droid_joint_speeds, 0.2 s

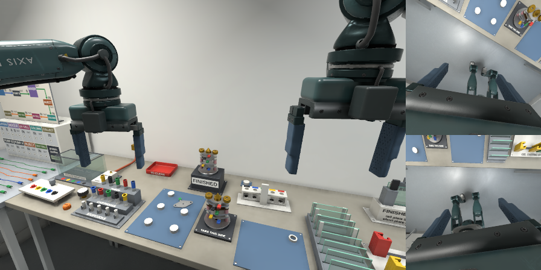R joints 149 36 -116 96 -44 98 -127, 381 -168 407, 0 0 -100, 0 -100 0, 110. L joints 134 37 -116 83 -57 97 -140, 477 222 355, 0 0 -100, 0 -100 0, 110. Torso joints 367. Base. Head 4 18. Camera 122 5 535, 95 6 -31, 7 -100 0

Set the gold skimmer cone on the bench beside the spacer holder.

[0.00, 0.01, 0.00, 0.00, 0.00, 0.00, 0.00, 0.00, 0.00, 0.00, 0.00, 0.00, 0.00, 0.00, 0.00, 0.00, 0.000, 0.034, 0.049, -0.08, 0.00, 0.00]
